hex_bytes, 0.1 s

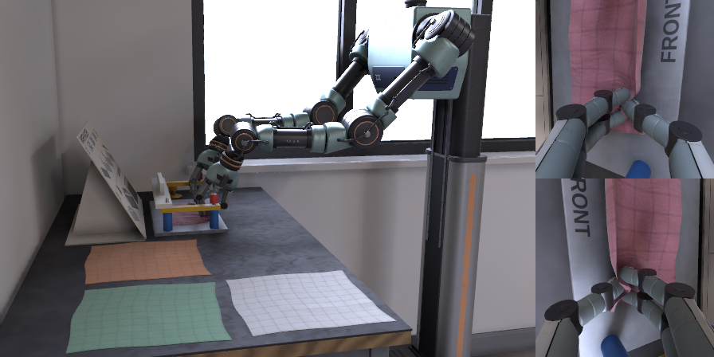R -206 387 1660, -34 88 -34, -88 -42 -21, 0, tips 0 -8 145, 12 3 147, -12 2 147. L -169 387 1497, -46 88 14, 88 42 21, 0, tips 0 6 145, 12 -3 147, -12 -4 146. Base. Camera 426, 0 19 98, 100 -1 0

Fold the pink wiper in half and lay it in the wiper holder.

8027EA80080E7FC800FFB8008008008008008008008008007FF8188017E88017F9FFC800800800800800800800800800800800800
